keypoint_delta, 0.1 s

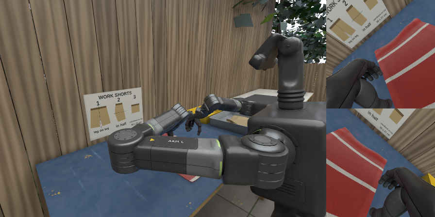R 172 392 904, -1 100 2, -68 -2 74, 60, tips 15 9 124, 21 84 125, 4 84 125, -13 85 121, -28 87 109. L -2 393 738, -2 100 2, 68 2 -73, 60, tips 15 -9 125, 21 -84 125, 4 -84 126, -13 -85 122, -28 -87 109. Base. Camera 491, -1 26 97, 100 3 0

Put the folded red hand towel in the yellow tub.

R507509493497500503503500496t500500500m500500500r500500500l500500500 L508509493502500497496500504t500500500i500500500m500500500r500500500l500500500
